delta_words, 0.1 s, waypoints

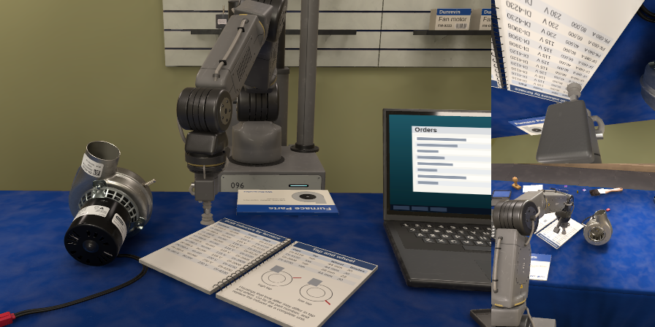R -66 319 758, 0 100 0, -100 0 1, 40. Camera 355, 0 27 96, 100 0 0

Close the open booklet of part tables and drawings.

R left 2 down 28 close 40
